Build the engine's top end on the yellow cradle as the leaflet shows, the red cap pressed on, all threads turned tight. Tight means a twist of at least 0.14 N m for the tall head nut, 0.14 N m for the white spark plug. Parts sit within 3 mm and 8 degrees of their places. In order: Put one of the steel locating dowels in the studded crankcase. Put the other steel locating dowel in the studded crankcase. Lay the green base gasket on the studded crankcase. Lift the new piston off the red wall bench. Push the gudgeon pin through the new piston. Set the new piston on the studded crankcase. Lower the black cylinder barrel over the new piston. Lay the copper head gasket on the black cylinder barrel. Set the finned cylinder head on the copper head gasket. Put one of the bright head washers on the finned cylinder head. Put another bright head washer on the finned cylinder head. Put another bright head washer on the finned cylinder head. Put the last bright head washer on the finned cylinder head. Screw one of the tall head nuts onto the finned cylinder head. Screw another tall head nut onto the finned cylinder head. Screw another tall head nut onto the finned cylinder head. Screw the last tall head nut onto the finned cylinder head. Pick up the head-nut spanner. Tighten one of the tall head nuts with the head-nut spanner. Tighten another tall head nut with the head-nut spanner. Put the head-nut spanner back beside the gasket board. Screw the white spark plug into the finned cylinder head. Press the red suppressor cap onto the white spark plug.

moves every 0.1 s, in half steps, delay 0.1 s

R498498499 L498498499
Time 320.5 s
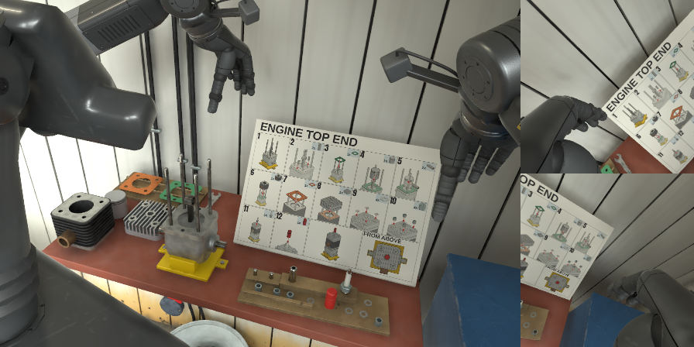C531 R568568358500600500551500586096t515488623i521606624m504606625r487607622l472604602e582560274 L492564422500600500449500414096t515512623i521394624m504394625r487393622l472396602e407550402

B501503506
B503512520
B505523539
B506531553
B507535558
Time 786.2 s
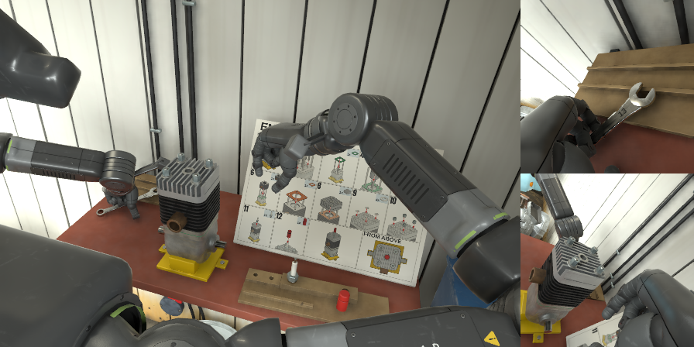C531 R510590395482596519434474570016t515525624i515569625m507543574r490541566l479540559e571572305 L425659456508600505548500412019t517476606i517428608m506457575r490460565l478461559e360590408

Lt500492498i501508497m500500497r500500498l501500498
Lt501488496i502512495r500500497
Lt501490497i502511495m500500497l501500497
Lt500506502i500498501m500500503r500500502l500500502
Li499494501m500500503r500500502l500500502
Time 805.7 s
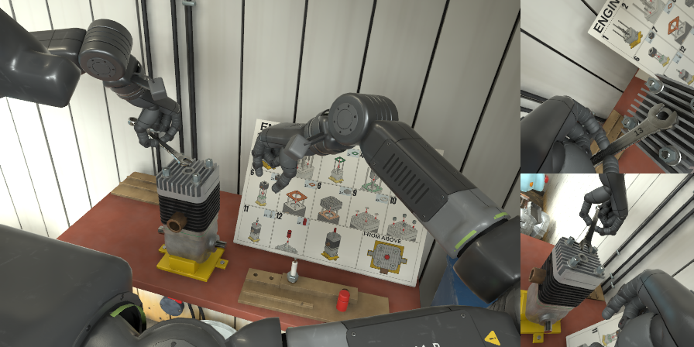C531 R510590395482596519434474570016t515525624i515569625m507543574r490541566l479540559e571571305 L455591420484599501446492416002t520466607i518444608m507455562r490457556l478459551e370551403

L486500460500464500500
L488504464500466500500t503488494i496512491
L491508469500472500500
L495514480498484501500
L499516492498494501500t503489494i502511494
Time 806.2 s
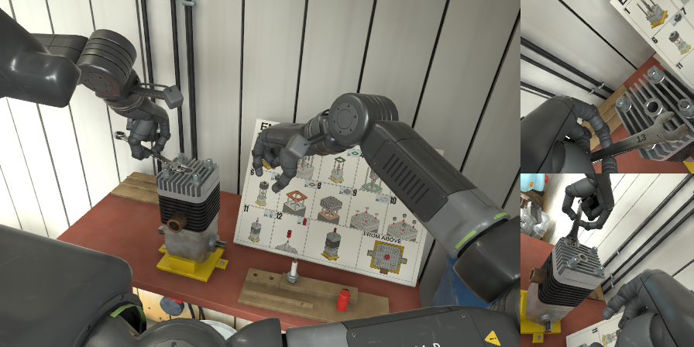C531 R510590395482596519434474570016t515525624i515569625m507543574r490541566l479540559e571571305 L452592411485599497473493404002t520466607i518444608m507455562r490457556l478459551e375547402

L499510498
hold
Lt500488494i500512492
hold
hold
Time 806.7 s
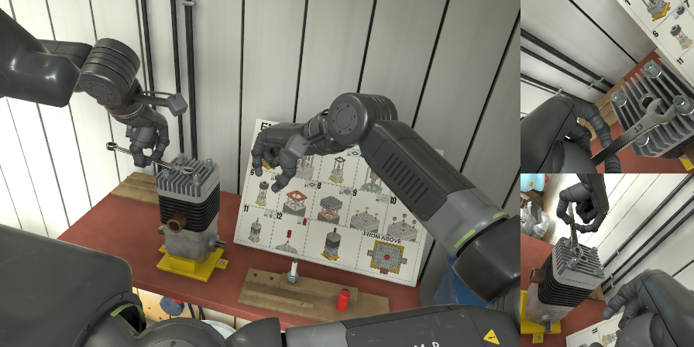C531 R510590395482597519434474570016t515525624i515569625m507543574r490541566l479540559e571571305 L452594410484599496474492404002t522466606i521443608m507455562r490457556l478459551e375548403

hold
hold
L500498500
hold
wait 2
L502498499503512501500
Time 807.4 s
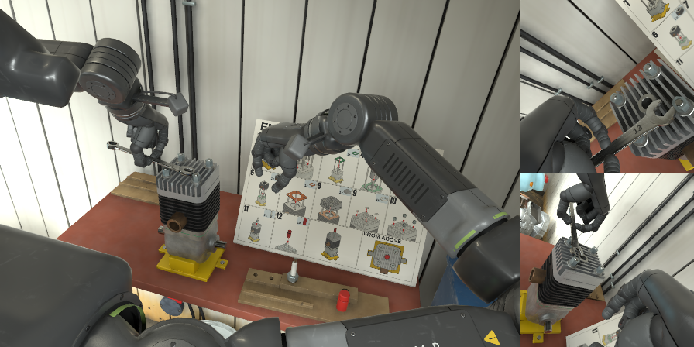C531 R510590395482596519434474570016t515525624i515569625m507543574r490541566l479540559e571571305 L453594411485599496474492404002t521466606i520443608m507455562r490457556l478459551e375548403

L504498501503522503500
L508500499503520503500e501496497
L514500497503514501500e504496499
L518500496
L520502495
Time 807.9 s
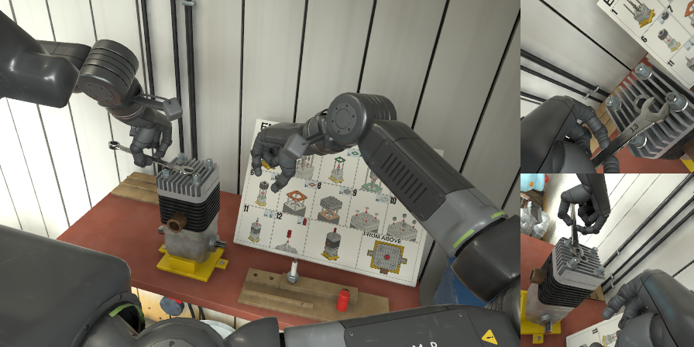C531 R509590395482597519434474570016t515525624i515569625m507543574r490541566l479540559e571572305 L454595411482598500462493408002t520466606i520443608m507455562r490457556l478459551e375548403

L520504495
L517502494
L513500494
hold
hold
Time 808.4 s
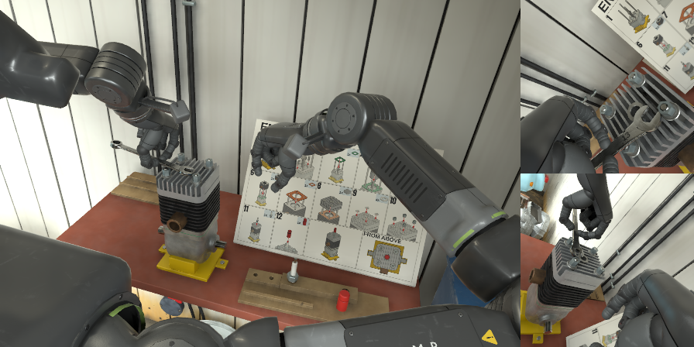C531 R509590395482597519434474570016t515525624i515569625m507543574r490541566l479540559e571572305 L457595411483598500462493408002t519466606i520443608m507455562r490457556l478459551e378548403

hold
L502498495
L498498494
L494496494
L489494493501502502500
L493494492504506505500
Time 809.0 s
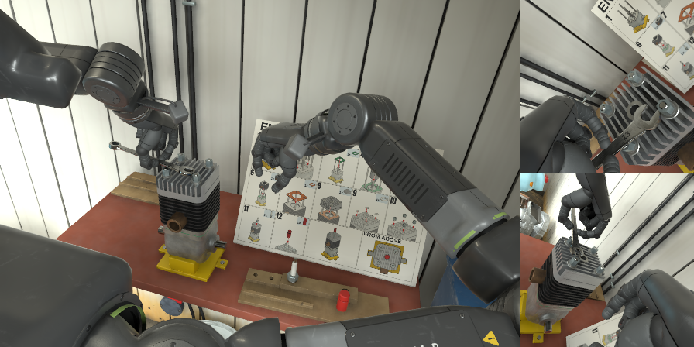C531 R510590395482596519434474570016t515525624i515569625m507543574r490541566l479540559e571572305 L456595411483598500461493408002t520466606i520443608m507455562r490457556l478459551e377548403

L497496492506508506500
L498498494506506504500
hold
hold
hold
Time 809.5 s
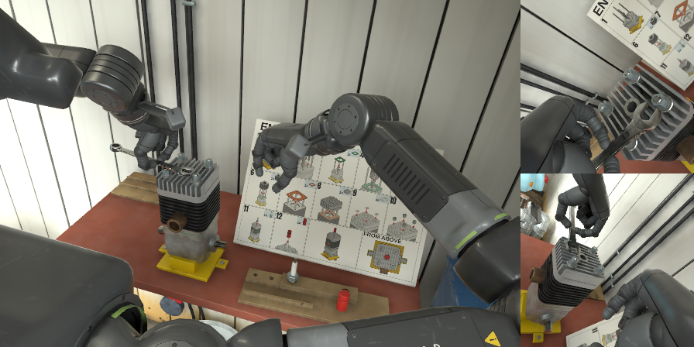C531 R510590395482596519434474570016t515525624i515569625m507543574r490541566l479540559e571572305 L456595410479598504458495410002t520466606i520444608m507455562r490457556l478459551e377548403

hold
hold
L500496500503500503500t501489495
L500496500506502506500
L500496500506502504500
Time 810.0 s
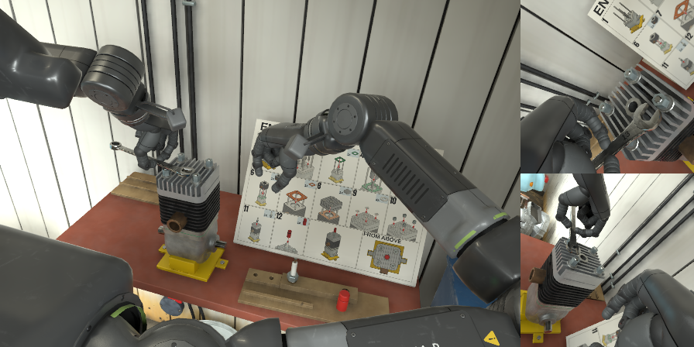C531 R510590395482596519434474570016t515525624i515569625m507543574r490541566l479540559e571572305 L456595410477597506457496410002t520467607i520444608m507455562r490457556l478459551e378547402

hold
L501500497
L506502498
L510502499
L510502499
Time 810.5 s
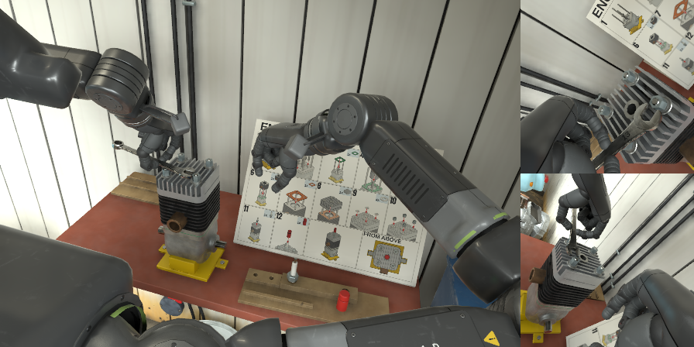C531 R510590395482596519434474570016t515525624i515569625m507543574r490541566l479540559e571572305 L457595410477597508457497410002t520467607i520444608m507455562r490457556l478459551e380547402

L512502498
L512502498
L510500499
L506500498
hold
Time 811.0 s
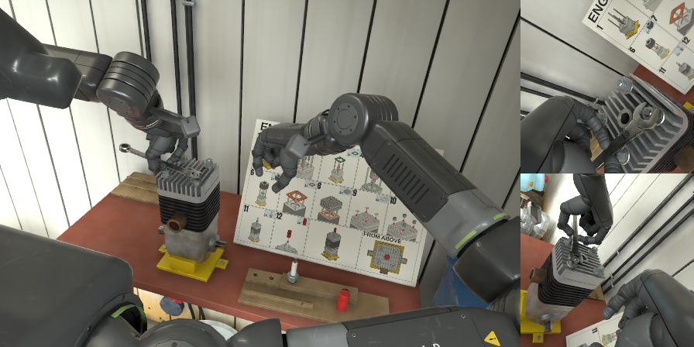C531 R510590395482596519434474570016t515525624i515569625m507543574r490541566l479540559e571572305 L461596410477597508457497410002t520467607i520444608m507455562r490457556l478459551e383547403

L501498497
hold
hold
L501498504500514500500
L504498511500526500500
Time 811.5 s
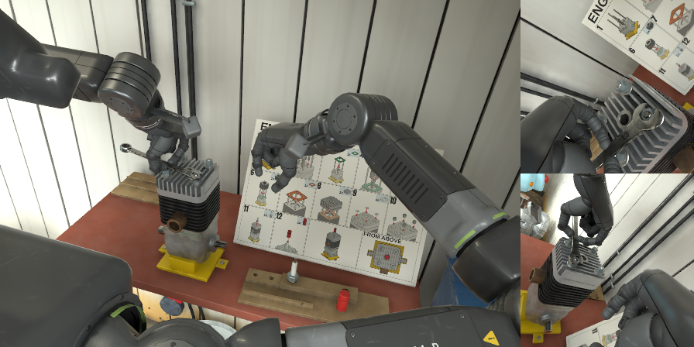C531 R510590395482596519434474570016t515525624i515569625m507543574r490541566l479540559e571572305 L461596411477597508454497411002t520467607i520444608m507455562r490457556l478459551e383548403

L507498514500532500500
L507498514500534500500
L508498512502534499500e478510503
L508498512502532499500
L510496511500534500500
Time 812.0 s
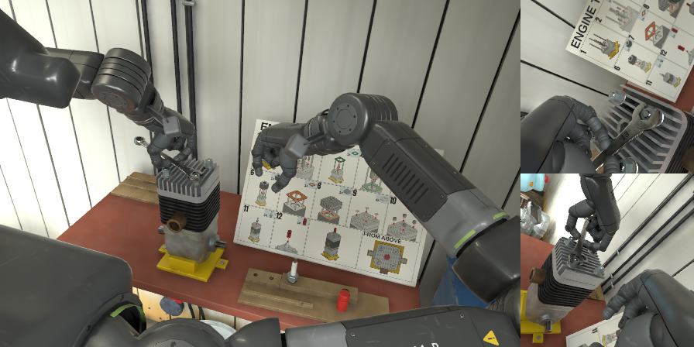C531 R510590395482596519434474570016t515525624i515569625m507543574r490541566l479540559e571572305 L463596415480597515430497428002t520467607i520444608m507455562r490457556l478459551e377551404

L510498511500534500500
L512498511499532498500
L511498509499530498500
L508496504500520500500
hold
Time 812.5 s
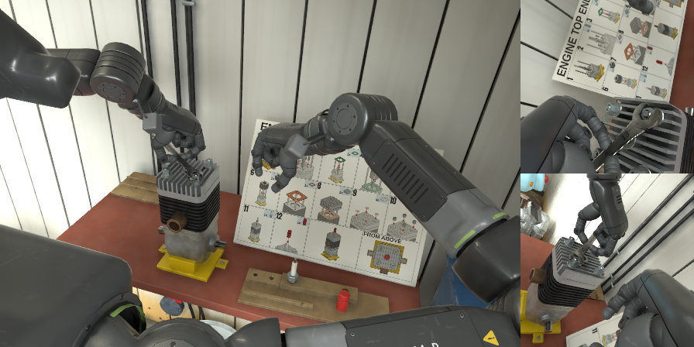C531 R510590395482597519434474570016t515525624i515569625m507543574r490541566l479540559e571572305 L466596418485597519415497448002t520467607i520444608m507455562r490457556l478459551e374555406

L501498497
hold
L501498497500502500500
L504498501500512500500
L510498505500524500500
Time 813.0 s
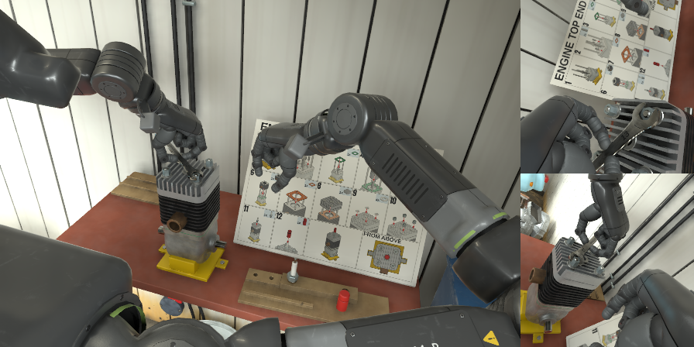C531 R510590395482596519434474570016t515525624i515569625m507543574r490541566l479540559e571572305 L466596418485597520413497451002t520467607i520444608m507455562r490457556l478459551e374556406

L515498506499530498500
L517498505499532498500
L517498505500532500500
L516496503500530500500e503508503
L511498501500520500500e501506502
